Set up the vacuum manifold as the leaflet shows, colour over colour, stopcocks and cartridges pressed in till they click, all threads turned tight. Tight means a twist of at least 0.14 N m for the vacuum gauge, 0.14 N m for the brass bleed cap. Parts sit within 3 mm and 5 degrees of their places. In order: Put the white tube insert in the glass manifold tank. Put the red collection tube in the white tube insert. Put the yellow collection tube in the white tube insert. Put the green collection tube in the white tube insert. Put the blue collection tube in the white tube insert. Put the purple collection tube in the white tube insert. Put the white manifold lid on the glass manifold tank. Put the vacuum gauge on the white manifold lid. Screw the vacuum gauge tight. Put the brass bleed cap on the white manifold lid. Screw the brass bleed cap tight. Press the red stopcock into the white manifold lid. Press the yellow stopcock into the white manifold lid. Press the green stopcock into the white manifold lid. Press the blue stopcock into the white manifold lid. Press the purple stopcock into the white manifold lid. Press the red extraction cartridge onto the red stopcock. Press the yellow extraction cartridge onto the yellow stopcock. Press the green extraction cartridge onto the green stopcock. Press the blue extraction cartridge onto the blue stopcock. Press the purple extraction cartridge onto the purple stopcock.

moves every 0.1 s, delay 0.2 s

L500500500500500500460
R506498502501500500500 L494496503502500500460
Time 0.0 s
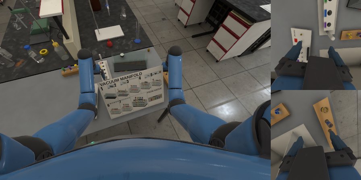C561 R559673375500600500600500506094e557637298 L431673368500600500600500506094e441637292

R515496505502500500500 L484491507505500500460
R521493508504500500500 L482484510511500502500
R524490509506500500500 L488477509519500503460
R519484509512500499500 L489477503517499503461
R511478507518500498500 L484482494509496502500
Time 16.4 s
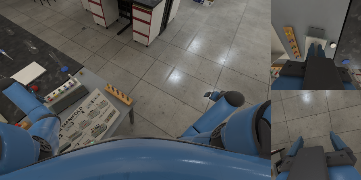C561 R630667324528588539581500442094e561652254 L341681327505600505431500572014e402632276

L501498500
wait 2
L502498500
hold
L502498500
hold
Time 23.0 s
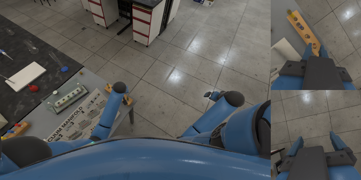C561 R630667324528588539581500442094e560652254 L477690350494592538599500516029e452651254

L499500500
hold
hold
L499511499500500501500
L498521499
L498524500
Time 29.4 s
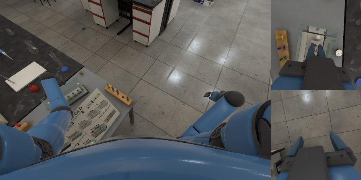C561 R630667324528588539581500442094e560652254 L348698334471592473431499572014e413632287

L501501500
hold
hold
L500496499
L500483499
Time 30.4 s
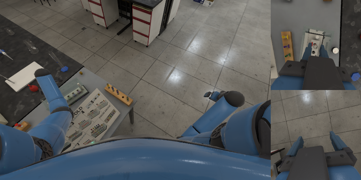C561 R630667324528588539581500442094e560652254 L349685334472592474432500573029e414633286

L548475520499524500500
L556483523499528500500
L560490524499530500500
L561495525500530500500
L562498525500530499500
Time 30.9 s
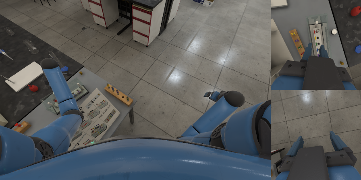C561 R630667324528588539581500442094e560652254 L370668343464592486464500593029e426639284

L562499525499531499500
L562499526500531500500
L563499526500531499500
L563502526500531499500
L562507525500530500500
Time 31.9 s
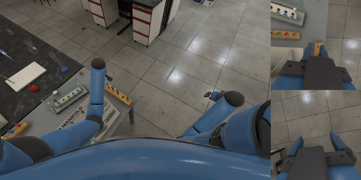C561 R630667324528588539581500442094e560652254 L437672370471592526569501572029e449644279

L505529501501502499500
L501518500
L500508500
L500502500
hold
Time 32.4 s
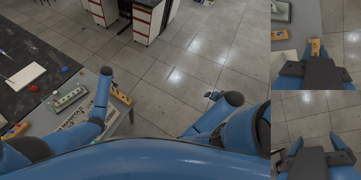C561 R630667324528588539581500442094e560652254 L444689372475592530577500564029e451645276

hold
L500511500
L500521500500501501500
L500524500
L500521500
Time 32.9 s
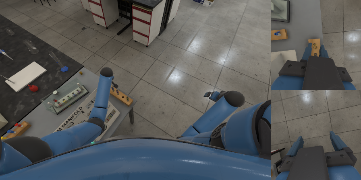C561 R630667324528588539581500442094e560652254 L444693372476592530577500563029e451645276

L500512500
L500503500
hold
hold
L500500500500500500471
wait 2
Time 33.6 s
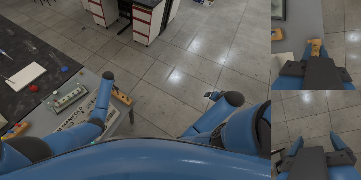C561 R630667324528588539581500442094e560652254 L444701372475592530578501563029e451646275

hold
hold
hold
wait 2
L500491500
L500476500
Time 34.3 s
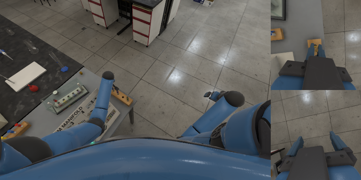C561 R630667324528588539581500442094e560652254 L444701373475592530578501563014e451646275

L499462499500499500500
L498450499501498500500
L492447498503496500500
L483451496505492499500
L471459492506485499500
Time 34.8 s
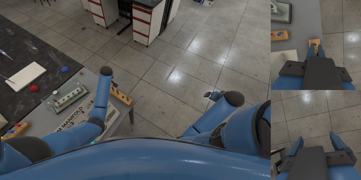C561 R630667324528588539581500442094e560652254 L444685372475592531577500564014e451645276

L458466488507478499500
L448475484508473498500
L440484481507469498500
L437492479506467498500
L437497478504467498500
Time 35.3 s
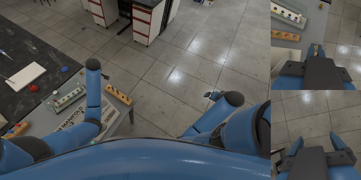C561 R630667324528588539581500442094e560652254 L425663367467589533552488585014e446646276

L437500478502467497500
L438502478500467497500
L438504477498467497500
L439507476496467496500
L443513477495468495500
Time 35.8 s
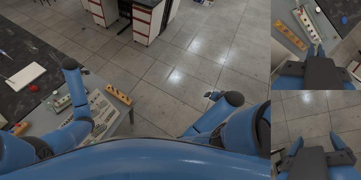C561 R630667324528588539581500442094e560652254 L390662355457589513491481598014e436644278

L448521479493471495500
L458530482493476495500
L471537487494483496500
L483537493496491497500
L493532497498496499500
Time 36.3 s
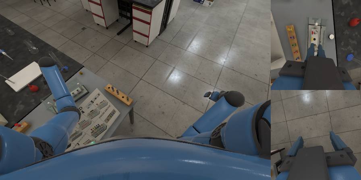C561 R630667324528588539581500442094e560652254 L362670344466592482441493580014e420635288

L500522499
L501511500
L501504500
L501501500
hold
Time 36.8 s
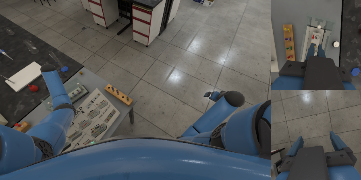C561 R630667324528588539581500442094e560652254 L356686341472592473430500572014e416632290

hold
L500506501
L500512501499500500500
L500516501
L500518501
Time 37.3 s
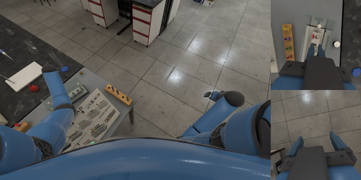C561 R630667324528588539581500442094e560652254 L356689341472592473430500572014e416632290

L500518501
L500516500
L500509500
hold
hold
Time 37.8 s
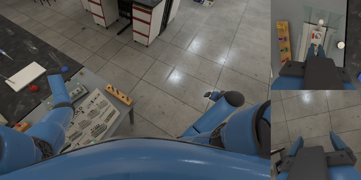C561 R630667324528588539581500442094e560652254 L356698341472592472430500572014e415630291

hold
L500501500500500499515
hold
L500501499500500500500
hold
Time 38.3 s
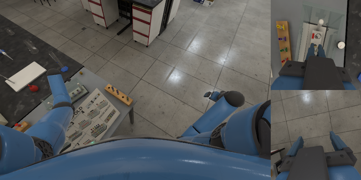C561 R630667324528588539581500442094e560652254 L356698341472592472430501572014e415630292

hold
L500499500
L500491500
L500476500
L502462501500501500500
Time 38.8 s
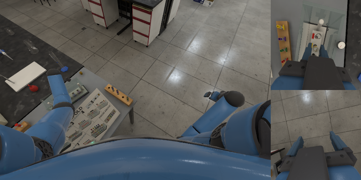C561 R630667324528588539581500442094e560652254 L356698341472592472430501572029e415630291

L505454502500503500500
L513454506500509500500
L525458513499517500500
L537467519499525500500
L548475524499532500500
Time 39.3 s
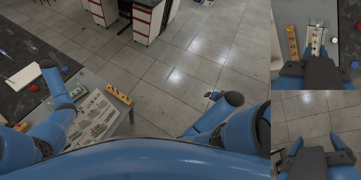C561 R630667324528588539581500442094e561652254 L360676343469592476439500579029e418633290

L555484526499536500500
L558491526500538500500
L559496523500539499500
L559499519500539499500
L559500515500539500500
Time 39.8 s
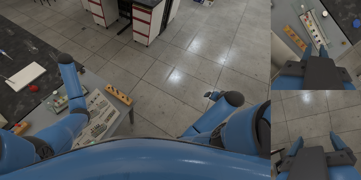C561 R630667324528588539581500442094e560652254 L388665357460592500499500600029e432639286

L560500512500539500500
L560500508500539499500
L560500502500539499500
L561500497500538500500
L561500493500538500500
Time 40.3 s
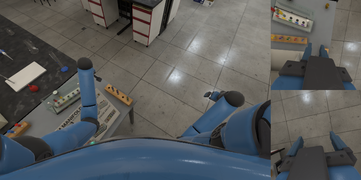C561 R630667324528588539581500442094e560652254 L422665363471592526568500573029e444645277

L561501488499539499500
L561502484499539499500
L562504480500539499500
L562507476500539499500
L559513474500537499500
